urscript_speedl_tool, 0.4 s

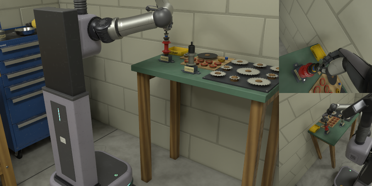R 145 330 1792, 0 100 1, 45 0 90, 11, tips 13 28 104, 17 51 105, 4 52 106, -11 46 102. Base. Camera 1390, -1 38 92, 100 3 0

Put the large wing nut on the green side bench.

speedl(in_tool([0.022, -0.048, -0.065, 0.02, -0.01, 0.15]), a=5)
rq_move(255)
set_thumb([0.000, 0.000, 0.000])
set_index([0.000, 0.000, 0.000])
set_middle([0.000, 0.000, 0.000])
set_ring([0.000, 0.000, 0.000])
set_base([0.000, 0.000, 0.000])
